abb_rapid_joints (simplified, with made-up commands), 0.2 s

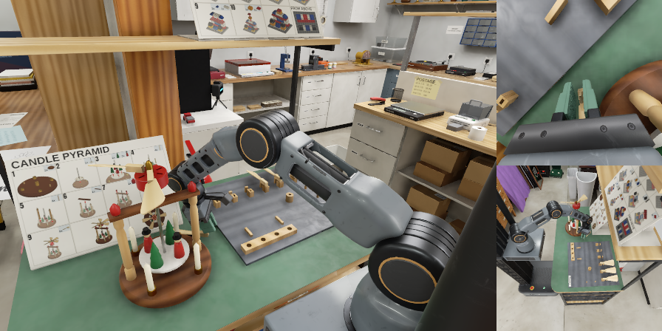R joints -23 61 70 -15 65 -27, 558 164 44, -13 -32 -94, -85 52 -5, 15. Torso joints 586. Base. Camera -103 389 622, 78 -42 -47, -47 -88 2
MoveAbsJ [-23.1,60.6,70.2,-15.3,64.9,-26.7], v10, fine, tool0;
g_MoveTo 15.0;
Set_torso [586.0];
Set_base [0.0,0.0,0.0];

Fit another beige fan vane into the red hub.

MoveAbsJ [-23.1,60.6,70.1,-15.3,64.9,-26.7], v10, fine, tool0;
g_MoveTo 0.0;
